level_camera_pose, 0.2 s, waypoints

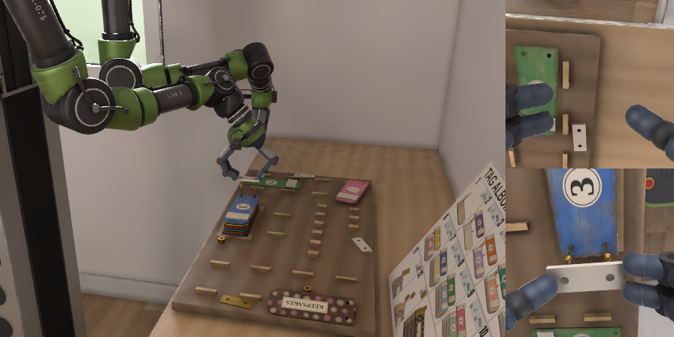R -7 481 1137, 3 100 -1, -98 3 20, 45, tips 0 -31 129, 12 31 131, -12 31 131. L 29 451 1383, 0 100 0, 23 0 97, 51, tips 0 35 131, 12 -33 133, -12 -33 132. Base. Camera 583, 0 37 93, 100 -1 0
R498620534503600499402503520045t500500500i500500500m500500500 L507613596500600500523500597051t500500500i500500500m500500500 B500500500

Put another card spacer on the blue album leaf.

R498621533503600499402503520030t500515493i500488495m500488496 Li500499501m500500501
